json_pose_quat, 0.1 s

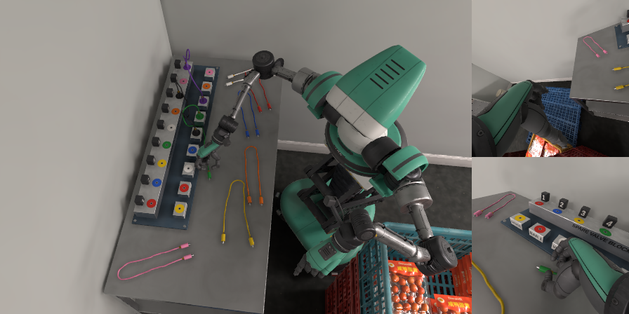R 576 -267 35, 17 43 -89, 93 -38 -1, 12, tips 17 28 107, 17 66 108, 6 44 74, -10 41 66, -22 39 60. L 519 310 316, 0 0 -100, -100 0 0, 72, tips 15 12 123, 16 -105 124, 6 -43 74, -10 -40 66, -22 -39 60. Base. Camera 846 467 1412, -25 -45 -86, -86 51 -2
{"right": {"position": [0.576, -0.267, 0.035], "rotation": [0.136, -0.807, -0.540, -0.196], "gripper": 0.012, "thumb": [0.017, 0.028, 0.107], "index": [0.017, 0.066, 0.108], "middle": [0.006, 0.044, 0.074], "ring": [-0.010, 0.041, 0.066], "little": [-0.022, 0.039, 0.060]}, "left": {"position": [0.519, 0.310, 0.316], "rotation": [0.000, 0.707, -0.707, 0.000], "gripper": 0.072, "thumb": [0.015, 0.012, 0.123], "index": [0.016, -0.105, 0.124], "middle": [0.006, -0.043, 0.074], "ring": [-0.010, -0.040, 0.066], "little": [-0.022, -0.039, 0.060]}, "base": [0.000, 0.000, 0.000]}

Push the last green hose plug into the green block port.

{"right": {"position": [0.578, -0.265, 0.018], "rotation": [0.136, -0.806, -0.541, -0.200], "little": [-0.021, 0.039, 0.059]}, "left": {"index": [0.016, -0.106, 0.124], "ring": [-0.010, -0.040, 0.067], "little": [-0.021, -0.039, 0.060]}}
